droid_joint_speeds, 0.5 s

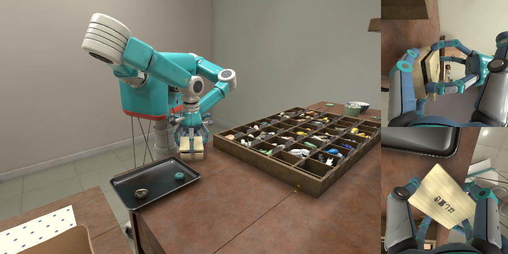R joints 102 82 -112 136 89 -62 -46, 323 -301 50, -1 0 -100, -43 90 1, 111, tips 0 -63 123, 48 0 123, 0 61 123, -47 0 123. L joints 86 -4 -107 96 -32 -62 -14, 305 -263 68, 44 -90 -4, 65 28 71, 126, tips 0 98 105, 66 0 124, 0 -66 124, -102 0 102. Torso joints 371. Camera 625 -924 373, -41 84 -35, 90 43 -3

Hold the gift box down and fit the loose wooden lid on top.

[-0.02, -0.01, -0.01, -0.01, -0.03, 0.02, 0.00, 0.24, 0.000, 0.000, 0.000, 0.000, 0.000, 0.000, 0.000, 0.000, 0.000, 0.000, 0.000, 0.000, 0.00, 0.00, 0.00, 0.00, 0.00, 0.00, 0.00, 0.00, 0.000, 0.000, 0.000, 0.000, 0.000, 0.000, 0.000, 0.000, 0.000, 0.000, 0.000, 0.000, 0.000]
